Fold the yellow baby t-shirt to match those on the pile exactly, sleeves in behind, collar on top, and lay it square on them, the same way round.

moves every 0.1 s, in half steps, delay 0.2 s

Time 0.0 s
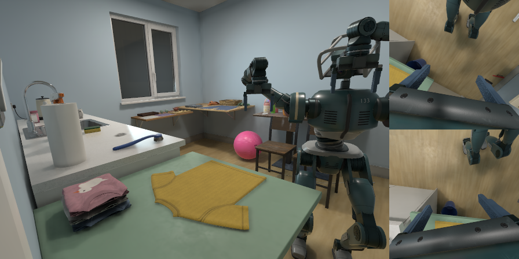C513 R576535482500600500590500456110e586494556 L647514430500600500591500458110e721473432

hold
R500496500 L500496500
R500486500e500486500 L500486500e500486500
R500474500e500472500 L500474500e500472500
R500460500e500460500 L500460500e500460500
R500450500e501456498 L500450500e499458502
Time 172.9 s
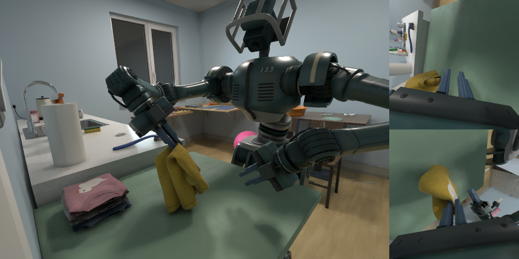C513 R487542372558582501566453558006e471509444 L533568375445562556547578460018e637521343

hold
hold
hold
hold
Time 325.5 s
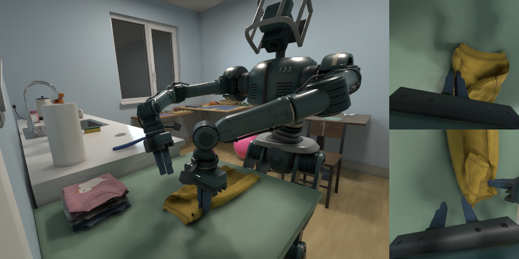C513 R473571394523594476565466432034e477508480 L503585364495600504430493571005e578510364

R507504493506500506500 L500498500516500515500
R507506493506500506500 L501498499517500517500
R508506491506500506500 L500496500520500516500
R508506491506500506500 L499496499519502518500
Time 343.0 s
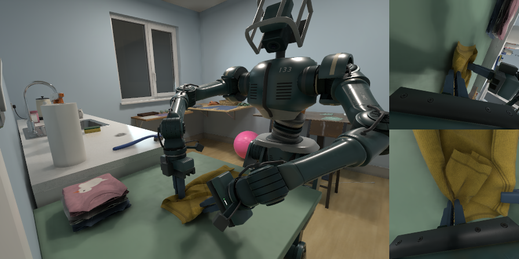C513 R485585382503600496569495428004e490511457 L503583364446562557457421544004e602531356

R500500500493498493500
R500498500487498485500
R501496501481500479500
R501496501477500475500
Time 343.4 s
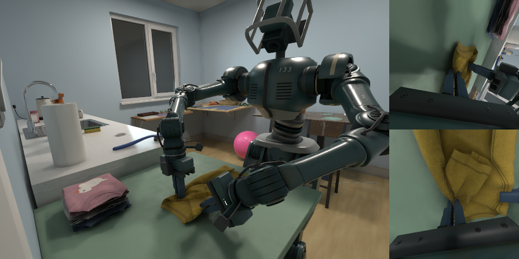C513 R485585382506600493570491429004e489511458 L502583364446562557457421544004e602531356

R500494500474500475500
R499494499472500474500
R500494500472500474500
R500496500474500472500
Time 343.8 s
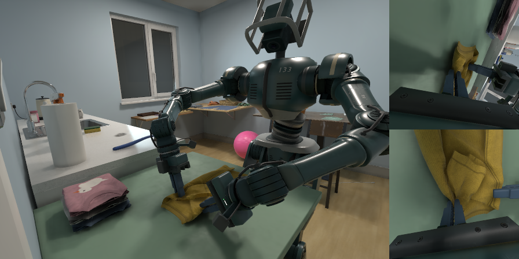C513 R485584383521595479567470432004e484515467 L502583364446562557457421544004e602531356

R501494499474500472500
R500496497472500474500
R499496499472500474500e501532531
R499496501474500475500
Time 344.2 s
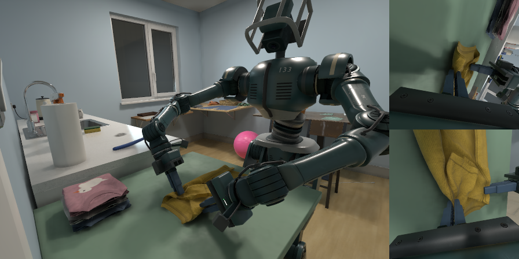C513 R485583383539584461558445440004e482522475 L502583364446562557457421544004e602531356

R499496501477500478500
R500498500483500483500
R500500500488500489500
R500500500493500496500 L500500500499500501500
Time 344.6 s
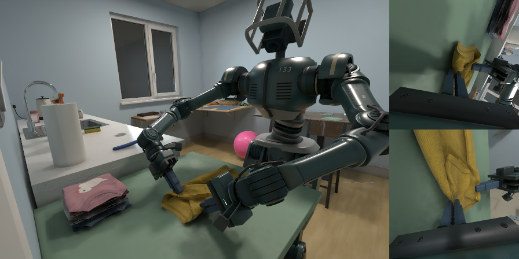C513 R485583383552567447547426452004e482528480 L502583364446562557457421544004e602531356

R501498499494498500500 L499498501497502503500
R501496501496494504500 L501496501496504504500
R501494501494492506500 L501494501493508507500
R501490501492490509500 L501490501490510510500
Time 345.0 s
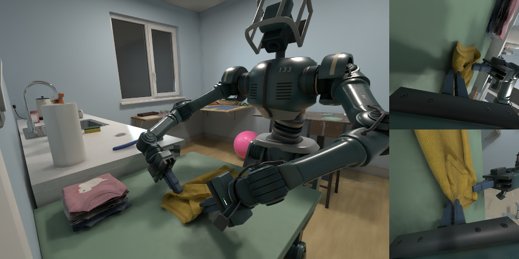C513 R485582383555562443544421457004e483531481 L502583364445562557458421545004e602531355

R503488503489488512500 L503488503489512512500
R504486504486484514500 L504486504486514514500
R504486504482482516500 L504486504485518516500
R506484506479478519500 L506484506482522519500
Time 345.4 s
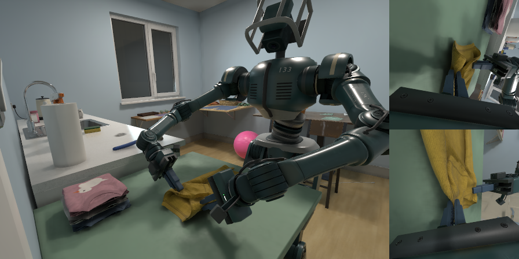C513 R485581383555562444552422464004e482530482 L503581365445562556466422553004e603530355

R507482507478476520500 L507480507479524522500
R509480508479476522500e492490517 L510480510478524523500
R510480510479476522500 L510482510479524522500
R509482511479476522500 L510482510479524522500
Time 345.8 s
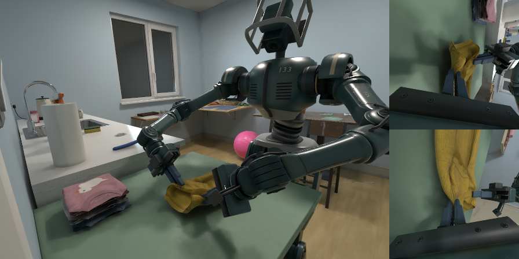C513 R486577384555562444566426484004e481530484 L504577366445562556486427566004e606530354

R510484512478476520500 L512482511479524522500
R513484512478476520500 L513484512479524522500
R513482512479476522500 L513484512479524522500
R513484512479476522500 L513484512479524522500
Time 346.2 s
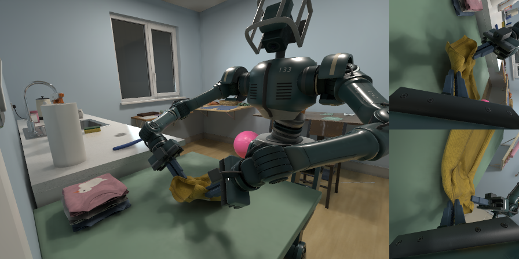C513 R488573386555562444577437507004e480529488 L506573368445562557509437577004e609529352

R514484514479476522500 L514484514479524522500
R516486515478478520500 L516486515479524522500
R516486515479478522500 L517486517479522522500
R515488517479478522500e495494523 L517488517481522520500
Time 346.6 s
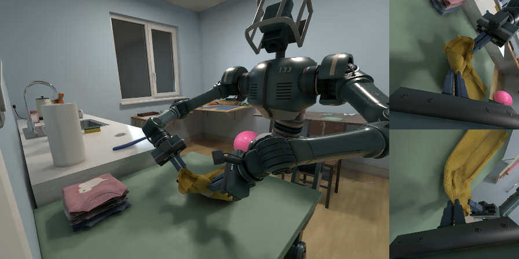C513 R491570389555562444583452529004e479529492 L509570371446562557532453582004e613529351

R516488518479476522500 L517488517481522520500
R516490518481476520500 L517490517481524520500
R517492517479476519500 L519490518481522520500
R517492517479478519500 L519492518481522520500
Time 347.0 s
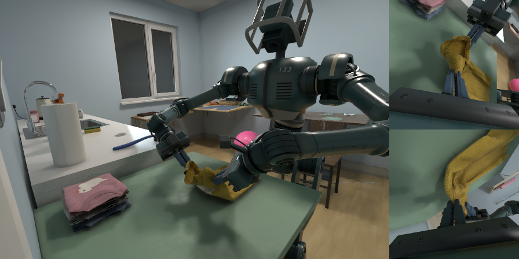C513 R494567392555562444583471548004e478529497 L512567374445562557551471581004e617529350

R519492518481478520500 L519492518481522520500
R520494519481478520500 L517494519481522520500
R517494519482478519500 L519494518481522520500
R517496519481480517500 L520496519482522519500
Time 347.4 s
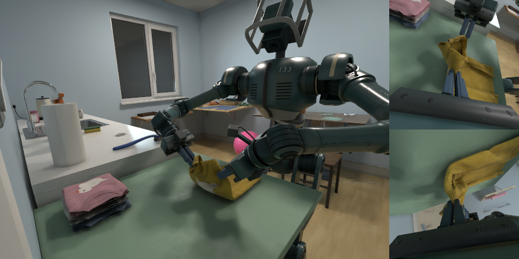C513 R498565396555562444576491564004e478529501 L516565378445562557566491574004e621529350

R517498519482480519500 L520498519481520517500
R520500519482480519500 L520500519481520517500
R520498519482478519500 L520498519482520519500e518496498
R517500519482480519500 L519500518483520517500e518496498
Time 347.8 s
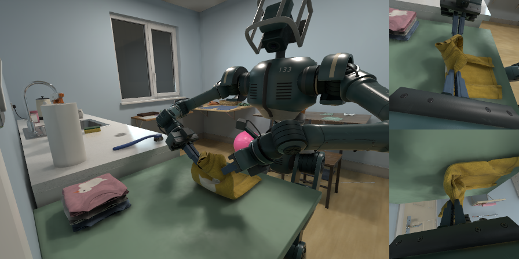C513 R502565400555562444565510575004e478530506 L520565382445562556577510563004e625530350

R519502518481480517500 L519502518483520517500
R519502518482480516500e500498520 L517504519483520517500
R519504518483480517500 L519504518482520519500
R517506519483480517500 L519504518482520519500
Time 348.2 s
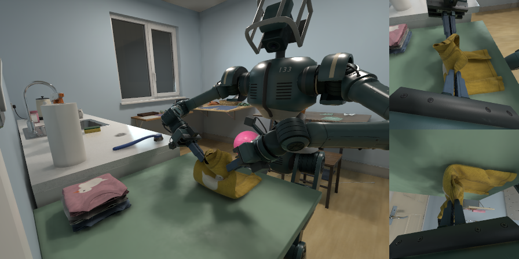C513 R506564404555562444551528581004e479531510 L524565386446562556583528549004e629530350

R517508519483480517500 L519506518483520517500
R517506517483482517500 L519508518485518516500
R516508515483482517500 L517510517483518517500
R517510517483482517500 L517508517483518517500
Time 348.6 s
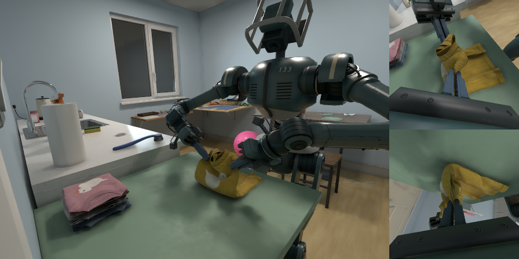C513 R510566408555562444535544583004e479531513 L528565390445562557584544533004e633530350

R515510517482482516500 L516510515483520517500
R516510515483482515500 L516510515485518516500
R514512514485482516500 L514512514485518516500
R513512512485482516500 L514512514485518516500
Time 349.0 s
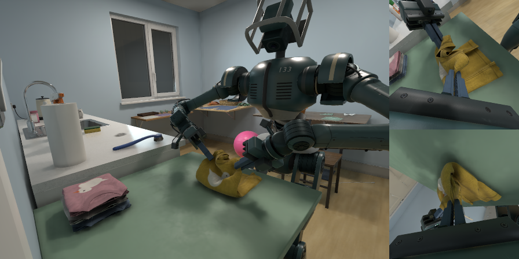C513 R513567411555562444518557580004e480532517 L532567393445562557581557516004e636532351

R510512512485482516500 L513512512483516515500
R507508507490488510500 L506508508489510509500
L503504503
hold
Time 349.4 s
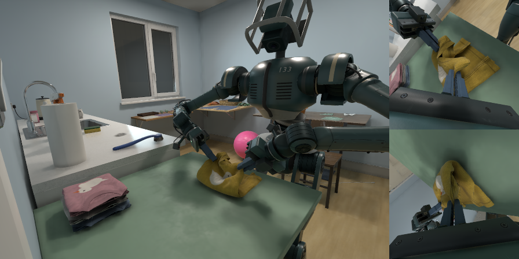C513 R516570414555562444501567575004e481533520 L535570396445562556574567499004e639533352

R500500500
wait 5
R501500501499500501500 L501500501499502501500
R502502504497498503500 L501502501497504503500
R503506506494494506500 L506506503497506506500
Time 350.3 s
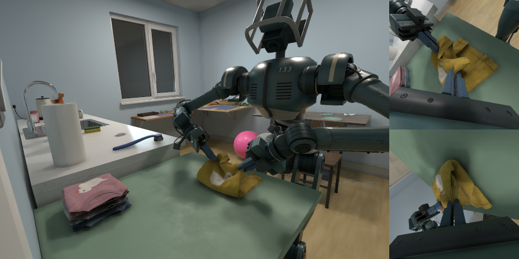C513 R516570414555562444499568574004e481533520 L535570396445562556574568496004e639533352

R504508507493492507500 L507508504495508509500
R504508510492492509500 L509508503492510509500
R504510510489490509500 L509508503490510510500
R503510508488488510500 L510510504490512510500
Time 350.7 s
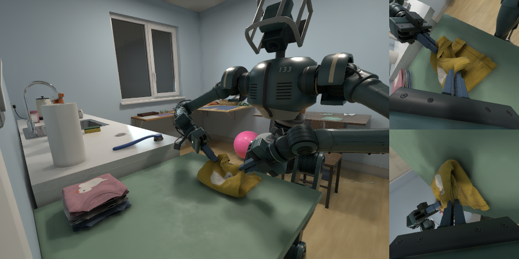C513 R517571415555562444493570571004e482534521 L536571397445561557570571491004e640533352

R503510508489488512500 L510512504489512512500
R503512508489490512500 L507512504489512512500
R504512507490490510500 L507512504490512510500
R504512507490488510500e499498504 L506512503490512510500
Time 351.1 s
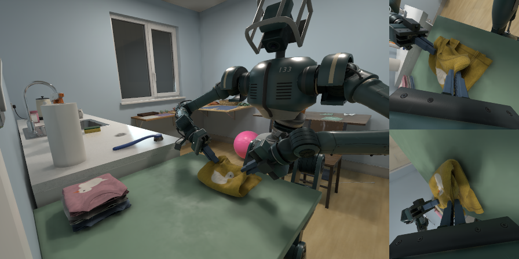C513 R518573417555562443482575564004e483534523 L538574397445561557563575480004e642534353

R503510506490488510500 L507512501490510510500
R503510506489488512500 L506510503489510512500
R503512506490488510500 L506510503489512512500
R502512504490490510500 L504510501492510509500
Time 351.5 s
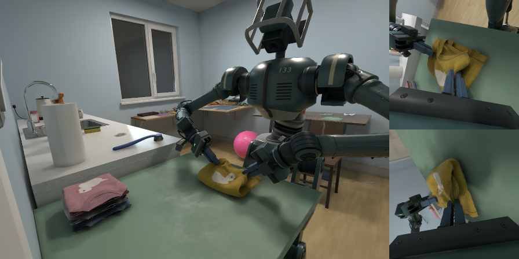C513 R518576418555561443472578556004e483534524 L539576398445561557556578470004e643535353

R500510503492492509500 L503510500493508507500
R500506503494494506500 L501508499494506506500
R501504501497496503500 L501504501494504503500
R500502500 L500502500
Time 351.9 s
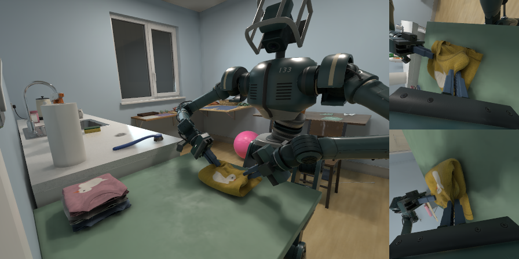C513 R519578419554561443463579549004e484535525 L540578399445561557548579462004e644536354

L500500500499502501500
hold
hold
L500500500501498499500
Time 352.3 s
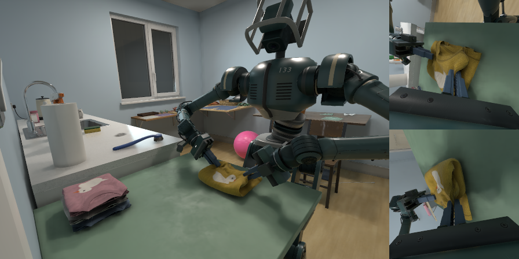C513 R519578419555561443462579548004e484536525 L540578399445561557546579459004e644536354

R500498500 L500498500
R500496500504502498500 L501496499503496494500
R499494499507504496500 L500494497504494493500
R499492499507508493500 L499492499507492493500
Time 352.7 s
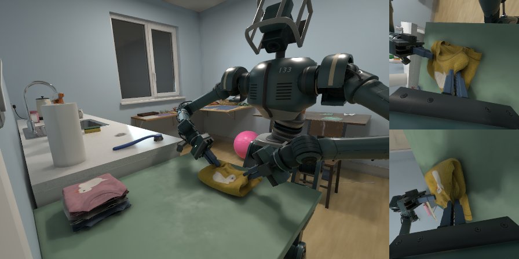C513 R519578419555561443462579548004e484536525 L540578399445561557547579461004e644536354

R497492500508510491500 L497492497508490491500e498490496
R496490499511512488500 L497488497511486488500
R496488496512514487500 L497488494514484486500
R494486494515516484500 L494486494515484484500
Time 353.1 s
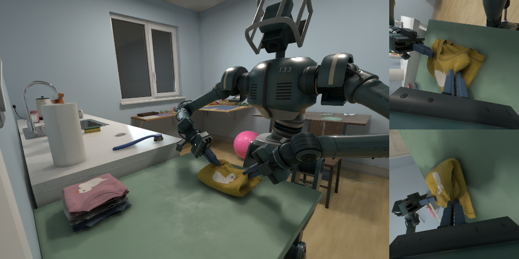C513 R519576419555562443470578555004e483535525 L540577398445562556555577468004e643535353

R494484494517518483500 L493484493517482483500
R493482493518520481500 L493484493518480481500
R491482492519522483500 L493484490518478481500
R490484490519522483500 L491482489518480481500
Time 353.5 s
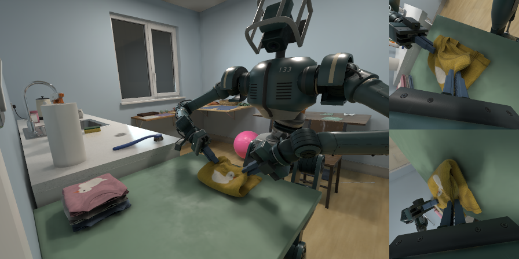C513 R517574418555561443486574566004e483534524 L539574397446562557567573485004e642533353

R490484490519520480500 L490484490518480481500
R488484489519520480500 L488484489519480483500
R488484489518522481500 L487484488518478481500
R487486488518522481500 L487486488518478481500
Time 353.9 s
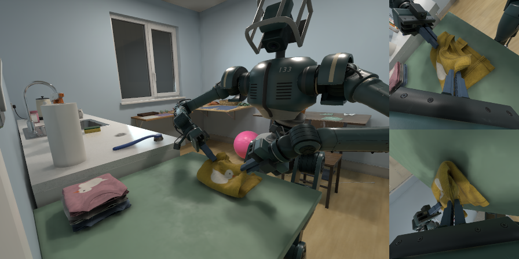C513 R515570416555562444507564577004e482532522 L537570395446562557577564505004e641532352

R487488488518520481500 L487486488518480481500
R486486486518520481500 L487486485518480481500
R484486485518520481500 L485488483518480481500
R483488486519520483500 L484490485518480481500
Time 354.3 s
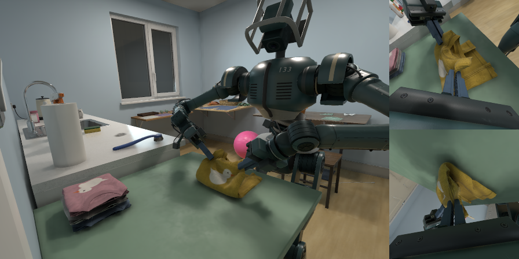C513 R513567413555561443526551582004e481532520 L534567392445562557583551524004e639531351

R484490485519520483500e493490485 L483488483518478481500
R483490483518522481500e493488485 L484490482518478481500
R483492483518522481500 L484492482518480481500
R483492483518520481500 L483492481518480481500
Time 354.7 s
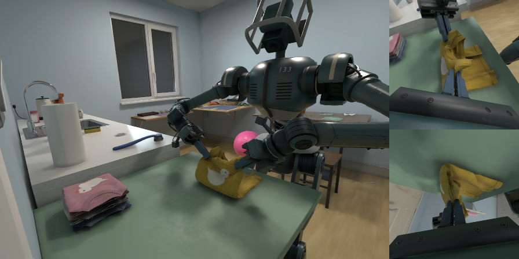C513 R510565410555562444545536582004e479530516 L530565389445562556583535543004e636530350

R483492483518520481500 L481494482518480481500
R480494484518520481500 L481494482518480481500
R480496484519520483500 L483494481517480483500
R481496482518520484500 L481496479517480483500
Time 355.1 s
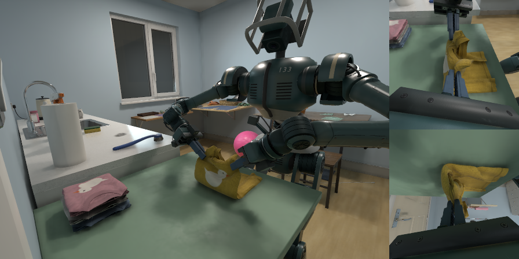C513 R506563406555561443560518578004e478529513 L526564385445562557580517558004e632529350

R481498482517520483500 L481498482517480483500
R480498481518520481500 L480498481518480481500
R480498481518518481500 L481500479518480481500
R480500481518518484500 L481502479517482483500e480490498
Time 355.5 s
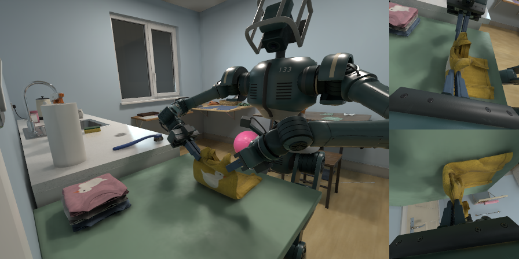C513 R502563402555561443572500569004e478529509 L522563381445562556571499570004e628529349

R481504482517520483500 L481502479517482483500
R481502482517520483500 L480502481517480483500
R480504481517520483500 L481504482517480483500
R480504481518518484500 L481506482517482483500
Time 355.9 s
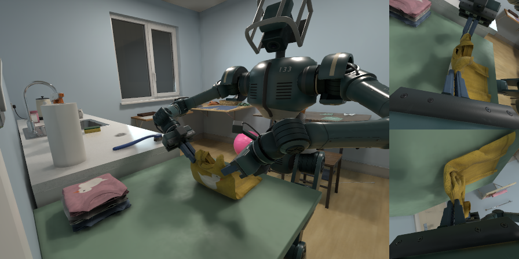C513 R498563398555561443580482558004e478528504 L518563377445561557560481578004e624527349

R481506482518518484500 L481506482517482483500
R483506483517518483500 L483508481517482483500
R481508482517520483500e500496480 L483508481517482483500
R481510482517520483500e500494480 L481510482517480483500
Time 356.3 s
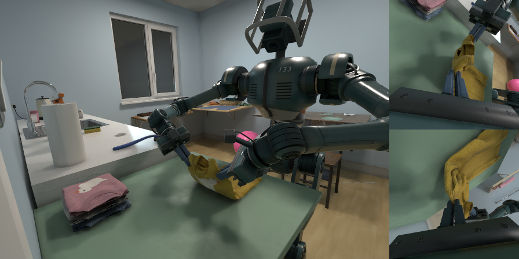C513 R494564394555562444583466544004e478528500 L514564373445561557546465582004e620527349

R483510483515518484500 L481510482515480484500
R483510483515518484500 L483510483515482484500
R485512483517518483500 L484512482517482483500
R484514485517518483500 L484514485517482483500
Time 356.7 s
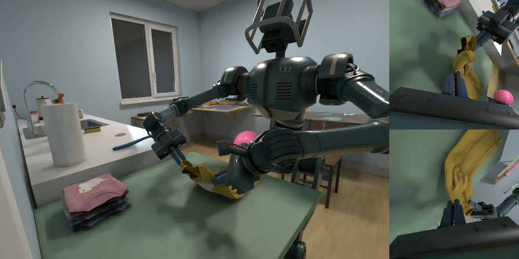C513 R490566391555561443583451528004e478527495 L511566370445561557529451582004e615527350

R484514485518518484500 L484514485515482484500
R486514486517518485500 L486514486515482484500
R487514485515518484500 L487516485515482484500
R487516488515518484500 L486516486515482484500
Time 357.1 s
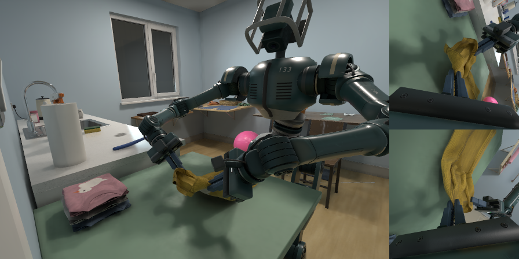C513 R487569388555562444579439510004e479528491 L507569367445561557512439578004e611527351

R487518488517518483500 L486516486517482483500
R487518488517518483500 L487518488517482483500
R490518488515518484500 L490518490515482484500
R490518490515518484500 L490520490515482484500
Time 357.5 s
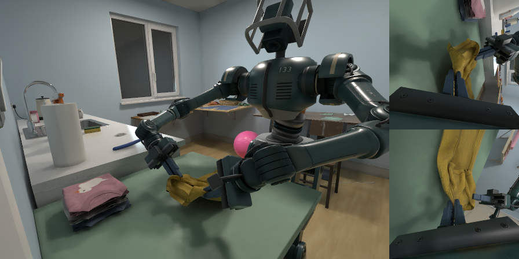C513 R484572385555562444571430493004e480528486 L504573364445561557494430571004e607528353

R491518492515518484500 L490520490515482484500
R491520492515518484500 L491520492515484484500
R493520493515516484500 L493518493515484484500
R494518494514516486500 L496516493514484486500
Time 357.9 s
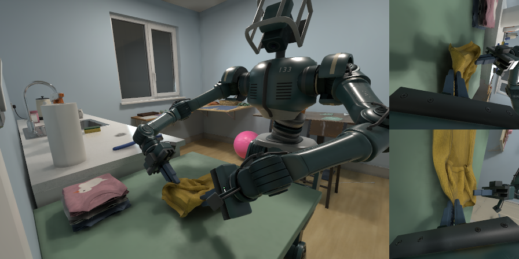C513 R482576383555561443561424476004e482529482 L502577362445562557477424561004e603529354

R496514496514514488500 L496514496511486488500
R497512497511512491500 L496514496510488490500
R497510497508510491500e500496492 L497512497508490491500
R497510497507508493500 L499510499507492493500
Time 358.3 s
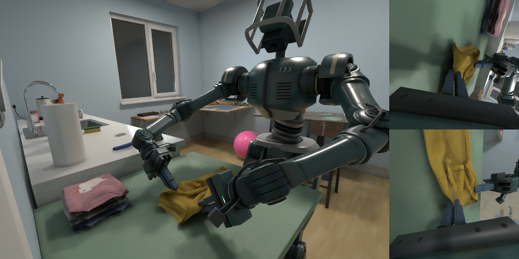C513 R481580382555562443550422463004e483530479 L501580361445561556464422551004e600530356

R497506497506506494500 L499508499506494494500
R499504499 L499504499504496496500
R499502499503502497500 L500502500503498497500
R500502500
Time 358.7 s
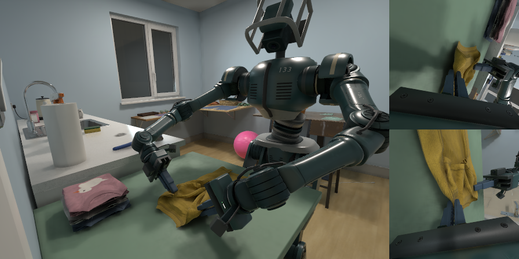C513 R481581381555562443544421457004e483530478 L501582360445562556458421545004e599530357

hold
hold
hold
hold
hold
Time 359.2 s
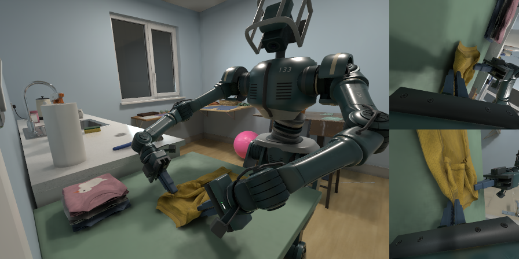C513 R481582381555562444543421456004e484530477 L501582360445562557457421544004e599530357

hold
hold
hold
R500500500500500500514 L500502500500500500514
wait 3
R499500501 L503500497
R496500504 L506500494
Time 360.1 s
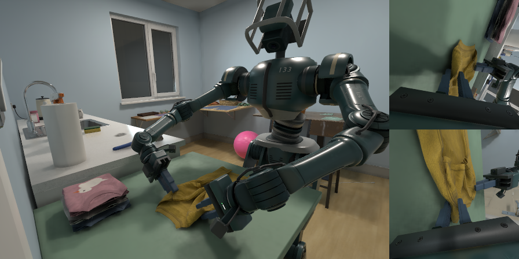C513 R480582381555562444543421456018e484530477 L501582360445562557457421544018e599530357

R490498510 L510498490
R486496514 L512494487
R481490517 L518490481
R478486520 L522486477
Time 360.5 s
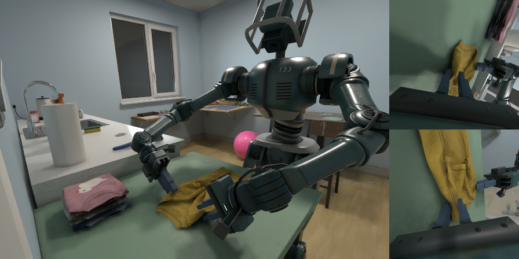C513 R480582382555562444543421456018e483530478 L502582359445562557457421544018e599530356

R479482525501500501500 L523482475497500497500
R486482526504500504500 L522480480494500494500
R495482526507500507500 L519482485491500492500
R505486524510500510500 L515484493488500489500
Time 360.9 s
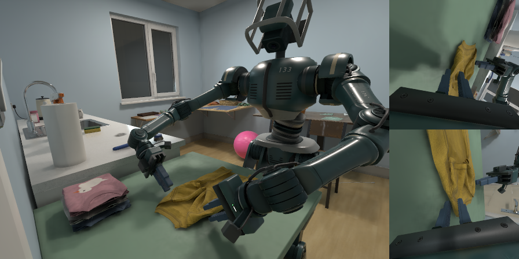C513 R476579387555562444544422456018e482529481 L506580355445562556456422544018e603529354

R509486525513500512500 L514486494487500488500
R509486525513500512500 L514486494487500488500
R511486527513500512500 L514486494487500488500
R512488528513500512500e486470526 L513486495487502488500
